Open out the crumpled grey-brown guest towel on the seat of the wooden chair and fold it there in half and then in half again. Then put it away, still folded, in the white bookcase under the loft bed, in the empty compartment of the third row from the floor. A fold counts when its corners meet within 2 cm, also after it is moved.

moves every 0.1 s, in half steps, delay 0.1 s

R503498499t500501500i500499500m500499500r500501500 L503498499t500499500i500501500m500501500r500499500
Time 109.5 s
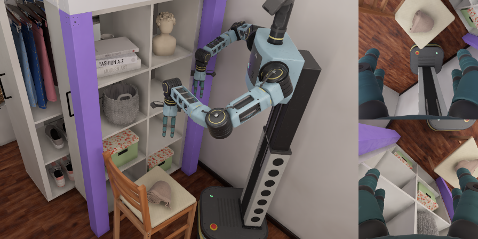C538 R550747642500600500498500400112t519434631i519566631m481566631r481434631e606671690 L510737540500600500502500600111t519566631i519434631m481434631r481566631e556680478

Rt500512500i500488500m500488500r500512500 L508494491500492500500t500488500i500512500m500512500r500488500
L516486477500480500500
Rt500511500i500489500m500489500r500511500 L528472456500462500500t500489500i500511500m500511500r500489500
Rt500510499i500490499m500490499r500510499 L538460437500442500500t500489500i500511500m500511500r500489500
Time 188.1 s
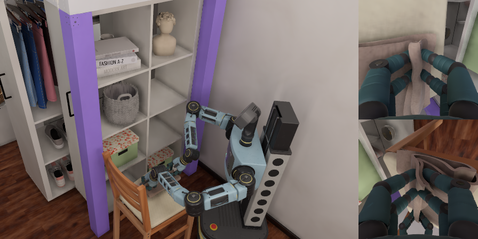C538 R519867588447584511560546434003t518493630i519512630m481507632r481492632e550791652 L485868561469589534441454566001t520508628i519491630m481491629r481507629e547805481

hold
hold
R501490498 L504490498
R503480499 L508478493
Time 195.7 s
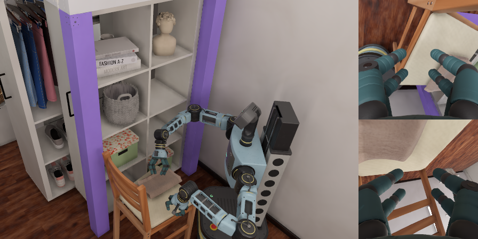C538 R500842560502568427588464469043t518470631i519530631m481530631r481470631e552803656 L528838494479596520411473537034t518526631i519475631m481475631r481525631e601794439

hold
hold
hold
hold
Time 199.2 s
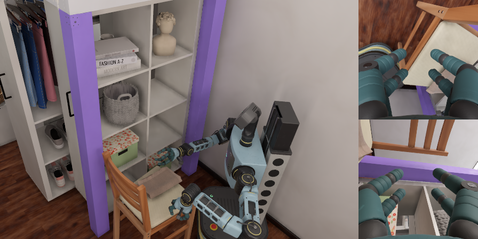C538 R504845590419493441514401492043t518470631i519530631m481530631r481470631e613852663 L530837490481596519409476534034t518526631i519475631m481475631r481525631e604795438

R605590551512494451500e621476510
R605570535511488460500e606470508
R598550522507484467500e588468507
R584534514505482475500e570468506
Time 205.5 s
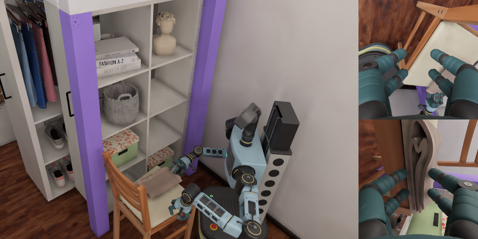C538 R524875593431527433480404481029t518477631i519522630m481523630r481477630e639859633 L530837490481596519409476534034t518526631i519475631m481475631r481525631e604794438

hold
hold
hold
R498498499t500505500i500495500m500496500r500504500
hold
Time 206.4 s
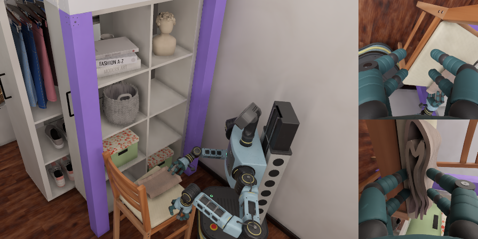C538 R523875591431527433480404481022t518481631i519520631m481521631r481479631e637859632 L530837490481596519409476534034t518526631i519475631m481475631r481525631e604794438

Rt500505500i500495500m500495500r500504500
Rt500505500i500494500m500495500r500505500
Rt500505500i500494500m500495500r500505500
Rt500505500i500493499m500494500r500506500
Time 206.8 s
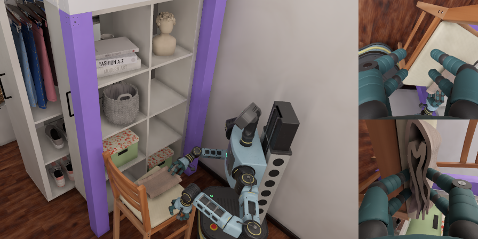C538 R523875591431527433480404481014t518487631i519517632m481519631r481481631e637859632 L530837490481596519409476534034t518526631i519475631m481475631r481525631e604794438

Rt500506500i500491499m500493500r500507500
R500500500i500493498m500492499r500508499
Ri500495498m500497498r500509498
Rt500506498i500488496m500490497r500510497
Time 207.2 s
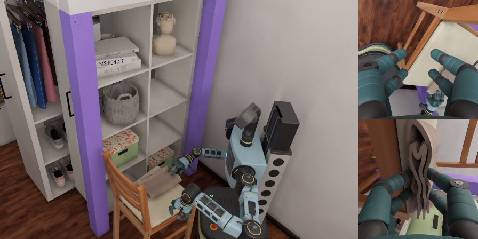C538 R523875591431527433480404481010t518490632i519516633m481517633r481483633e637859632 L530837490481596519409476534034t518526631i519475631m481475631r481525631e604794438

Rt501515493i500474488m500476490r500524489
Rt501523487i500462478m500465481r500533480
Rt500525485i500459473m500463477r500535477
hold
R502500501r500533478
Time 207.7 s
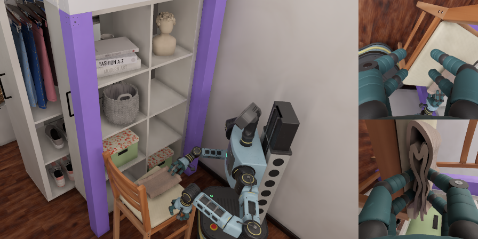C538 R523875591431527433480404482005t518493631i519514633m481513631r481489631e637859632 L530837490481596519409476534034t518526631i519475631m481475631r481525631e604794438

Rt501520488i500464478m500469481r500529482
Rt501504496i500482490m500486492r500512493
Rt500485500i500506498m500509499r500489500
Rt500478500i500516498m500517500r500481500
Rt500478500i500518499m500518500r500480500
R502500501t500485500i500517499m500516500r500484500
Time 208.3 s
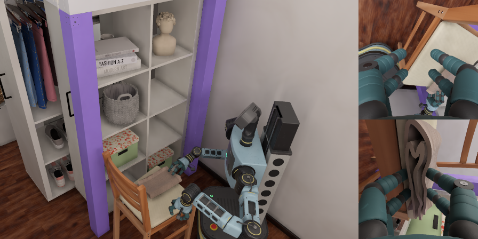C538 R523875591431527433480404481028t518477631i519522631m481522631r481478631e637859632 L530837490481596519409476534034t518526631i519475631m481475631r481525631e604794438

Rt500496500i500507500m500507500r500494500
Ri500501500m500501500r500499500
Rt500503500i500498500m500498500r500502500
R501500503
Ri500498500
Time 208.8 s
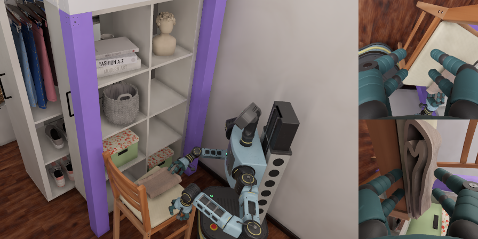C538 R523875591431527433480404481044t518470631i519531631m481531631r481470631e637859632 L530837490481596519409476534034t518526631i519475631m481475631r481525631e604794438

R502500504m500499500
hold
R502502504
hold
hold
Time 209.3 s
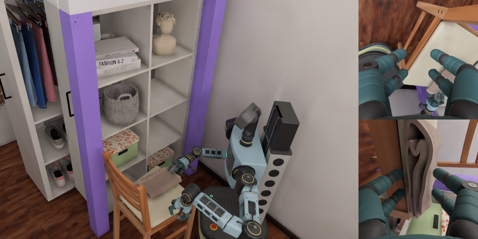C538 R523875591431527433480404481043t518470631i519530631m481530631r481470631e637859633 L530837490481596519409476534034t518526631i519475631m481475631r481525631e604794438

hold
R503500502
hold
hold
hold
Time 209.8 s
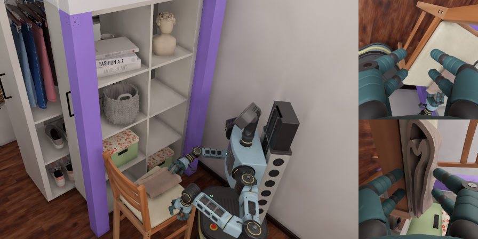C538 R523876591431527433480404481043t518470631i519530631m481530631r481470631e638859633 L530837490481596519409476534034t518526631i519475631m481475631r481525631e604794438

hold
R500500500498498503500
R500502500494500506500
R498502499489500512500
R498504499484500516500
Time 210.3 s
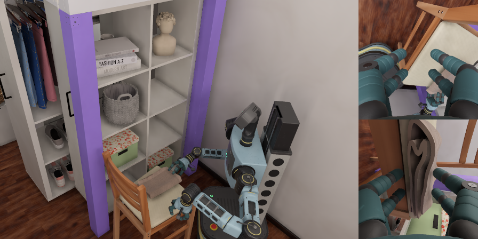C538 R523876591430525433482403483043t518470631i519530631m481530631r481470631e638859633 L530837490481596519409476534034t518526631i519475631m481475631r481525631e604794438

R498504499482500520500
R497504498482500520500
R498502499484502516500
R498500499488500514500
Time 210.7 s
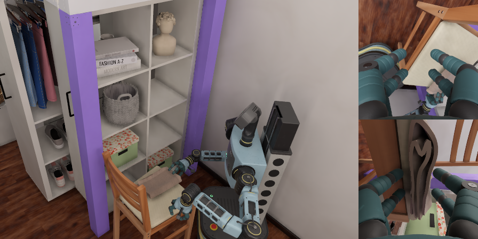C538 R523876591429511431492401492043t518470631i519530631m481530631r481470631e638859631 L530837490481596519409476534034t518526631i519475631m481475631r481525631e604794438

R500500500
R500500500495500504500
hold
hold
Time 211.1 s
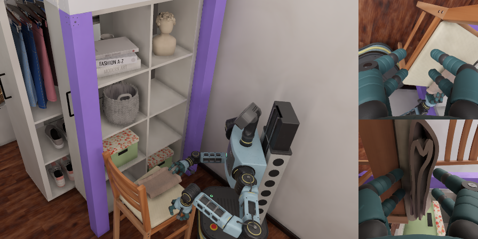C538 R522876591428505431496400497043t518470631i519530631m481530631r481470631e637860628 L530837490481596519409476534034t518526631i519475631m481475631r481525631e604794438

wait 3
R500500500
hold
Rt501500501r500500501
Rt501499501
hold
R499500497
hold
hold
R497500501
R494498503t499499500
R490498510r500499500
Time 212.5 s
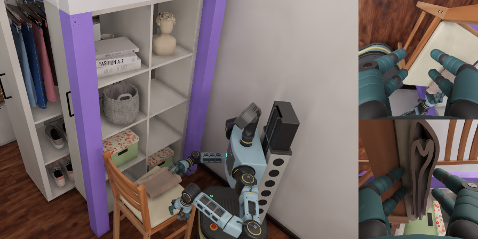C538 R522876591428505431496400497043t519470631i519530631m481530631r481471631e637860628 L530837490481596519409476534034t518526631i519475631m481475631r481525631e604794438

R485498514
R485500514
R487500511
R492500507
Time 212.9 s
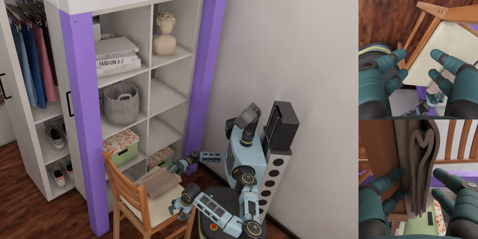C538 R520876593428505431496400497044t518469631i519530631m481530631r481470631e635860629 L530837490481596519409476534034t518526631i519475631m481475631r481525631e604794438

R495498504t500501499
hold
hold
hold
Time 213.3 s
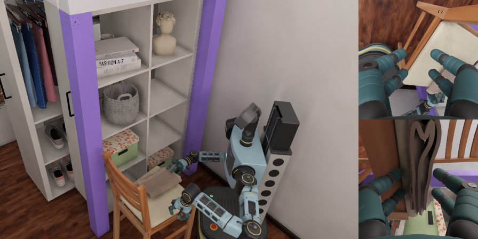C538 R520876593428505431496400497043t518470630i519530631m481530631r481470631e635861630 L530837490481596519409476534034t518526631i519475631m481475631r481525631e604794438

Rt500504500i500496500m500495500r500505499
Rr500505500
Ri500496500
Rt500499500i500496500m500495500r500505500
Ri500496500m500495500r500505500
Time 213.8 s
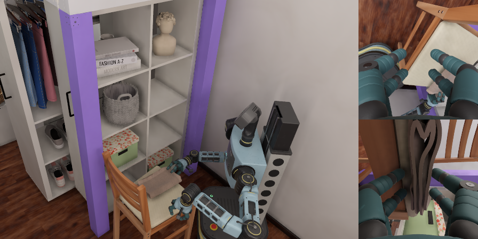C538 R520877593428505431496400497037t518473631i519526631m481526631r481473631e635861630 L530837490481596519409476534034t518526631i519475631m481475631r481525631e604794438

Ri500496500r500502500
Ri500496500m500495500r500501500
Ri500496500m500495500
Ri500496500m500495500
Ri500496500m500495500
Ri500495500m500495500r500501500
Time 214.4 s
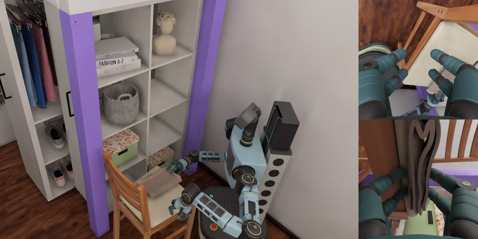C538 R520876593428505431496400497033t518471631i519521631m481520631r481472631e635861630 L530837490481596519409476534034t518526631i519475631m481475631r481525631e604794438

Rm500494499
Ri500501500m500494500
Ri500501500m500494500
Rm500493500r500501500
Rm500492499
Rm500491499
Rt500504500i500492498m500489496r500508499
Rt500514497i500478491m500476488r500523493
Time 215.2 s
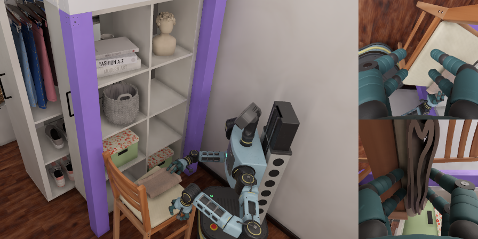C538 R520876594428505431496400497033t518471631i519520631m481515633r481471631e635861630 L530837490481596519409476534034t518526631i519475631m481475631r481525631e604794438

Rt500523493i500467483m500465478r500536485
Rt500526491i500467481m500462475r500539482
Ri500472483m500464476
R498498499i500475485
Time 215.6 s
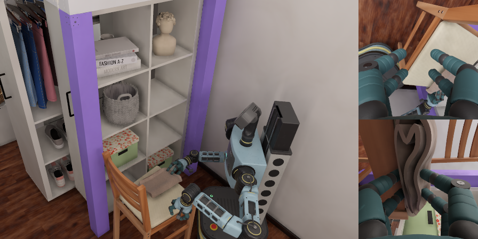C538 R520876594428505431496400497021t518472631i519509628m481511631r481472631e635861630 L530837490481596519409476534034t518526631i519475631m481475631r481525631e604794438

Rm500466478
R498496499
hold
hold
hold
hold
R498494499
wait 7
R498496499t500521493i500483491m500473485r500533487
R500498500t500517495i500488495m500479489r500527491
Rt500514496i500492497m500483492r500522493
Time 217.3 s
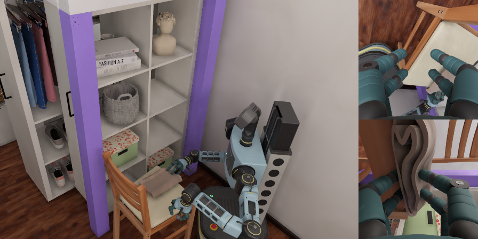C538 R520876594428505431496400497020t518471631i519508627m481509630r481472632e635861630 L530837490481596519409476534034t518526631i519475631m481475631r481525631e604794438

R502500501t500512498i500495499m500486494r500519495
R503500502t500510498i500497500m500488495r500517496
R502502504t500509498i500499500m500489496r500515496
R502504504t500502500i500501501m500492498r500512497
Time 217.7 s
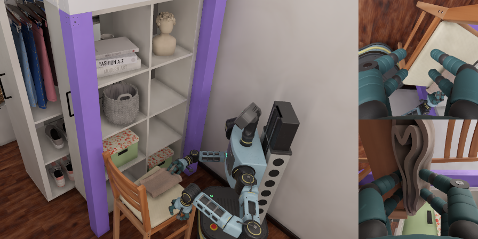C538 R520876594428504431497400497014t518478630i519509628m481509630r481476631e635860630 L530837490481596519409476534034t518526631i519475631m481475631r481525631e604794438

R502508504t500501500i500499500m500491498r500504499
hold
Ri500497500
Rr500504499
hold
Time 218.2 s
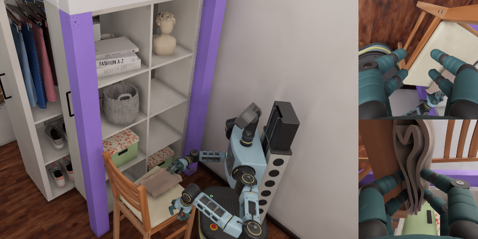C538 R520876594428504431497400497015t518479630i519511630m481510632r481481630e635860630 L530837490481596519409476534034t518526631i519475631m481475631r481525631e604794438

Ri500496499m500489496
Rt500502500
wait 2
R502504501t500507498i500488495m500480491r500513496
R502502501t500515494i500476487m500469482r500524489
Rt500521491i500469480m500462474r500532483
R502502501i500469480m500461474
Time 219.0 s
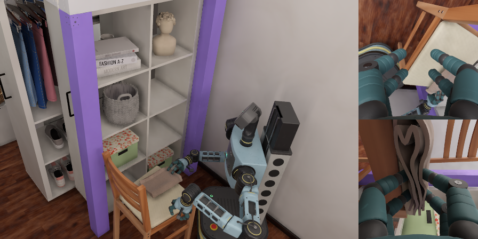C538 R520875594428504431497400497007t518485628i519509630m481509632r481486629e635860630 L530837490481596519409476534034t518526631i519475631m481475631r481525631e604794438

Rr500529484
R501502503t500516493i500469480m500461473
hold
hold
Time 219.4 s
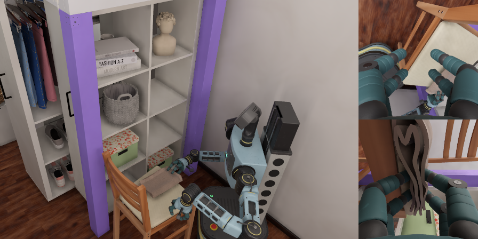C538 R520875594428504431497400497005t518487628i519508630m481509632r481487629e635860630 L530837490481596519409476534034t518526631i519475631m481475631r481525631e604794438

Ri500469479r500529483
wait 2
R500496500502500497500
R498484499
R494464494506500494500m500461473
R489444487506502494500
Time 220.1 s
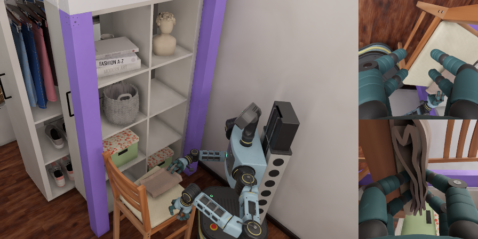C538 R520874594428505431496400497005t518487628i519508630m481508632r481487629e635860631 L530837490481596519409476534034t518526631i519475631m481475631r481525631e604794438

R482426478507502492500e483504518
R475412472508502491500i500469479e472508509
R471404467509502492500e458514497
R469400466509504492500m500462472e445516483
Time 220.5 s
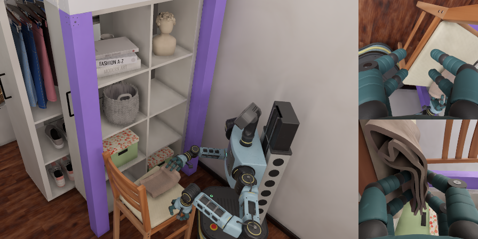C538 R517862590428512431491401492005t518486628i519508630m481508633r481486629e631861633 L530837490481596519409476534034t518526631i519475631m481475631r481525631e604795438

R467398465509506492500r500530483e435518469
R466396467508508491500e424516459
R464392470507508492500e412512452
R460390473506510494500t500517492
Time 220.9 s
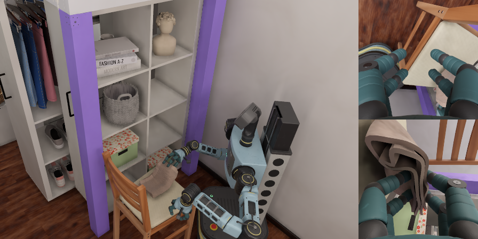C538 R512849585428519434486402487005t518486628i519508630m481507632r481486629e624863630 L530837490481596519409476534034t518526631i519475631m481475631r481525631e604795438

R460388473504510493500
R460388473503512495500
R460386473503512495500
R462390474505510496500e381472450
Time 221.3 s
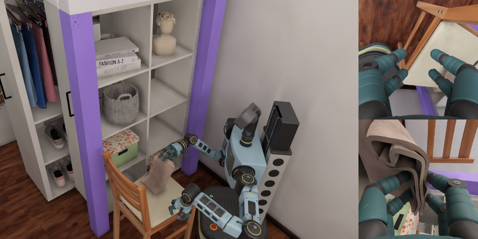C538 R505831580425524438482403485005t518486628i519507630m481507632r481486629e607864622 L530837490481596519409476534034t518526631i519475631m481475631r481525631e604795438

R467406477502508497500m500462472e398470458
R476426482502506497500
R487454490
hold
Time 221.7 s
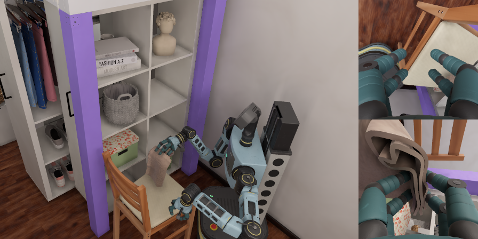C538 R499815576423527443478404484005t518486628i519507629m481507632r481486629e588859615 L530837490481596519409476534034t518526631i519475631m481475631r481525631e604795438

R500490500500502500500
hold
hold
hold
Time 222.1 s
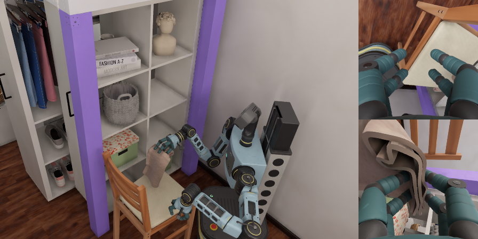C538 R499813576422527443478404484005t518486628i519507629m481507632r481486629e587859614 L530837490481596519409476534034t518526631i519475631m481475631r481525631e604795438

hold
hold
hold
R501500503
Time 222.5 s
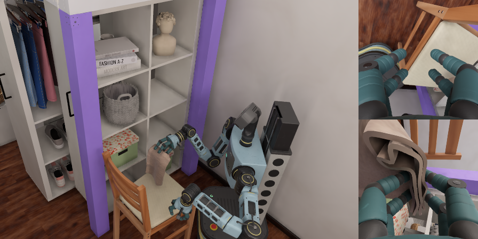C538 R499813576422527444478404484005t518486628i519507629m481507632r481486629e587859614 L530837490481596519409476534034t518526631i519475631m481475631r481525631e604795438

hold
hold
hold
hold
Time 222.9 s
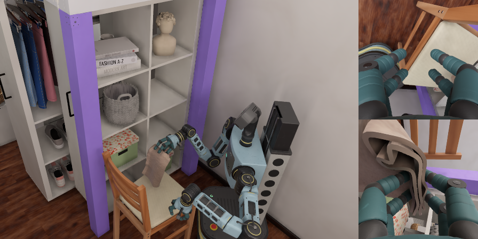C538 R499813576422527444478404484005t518486628i519507629m481507632r481486629e587859614 L530837490481596519409476534034t518526631i519475631m481475631r481525631e604795438

hold
hold
hold
hold
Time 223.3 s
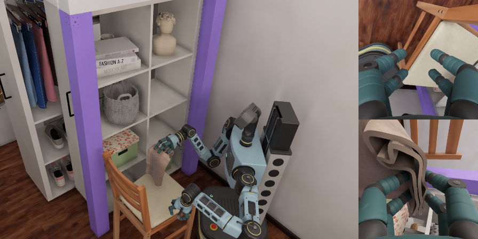C538 R499813576422527444478404484005t518486628i519507629m481507632r481486629e587859614 L530837490481596519409476534034t518526631i519475631m481475631r481525631e604795438

hold
hold
hold
hold
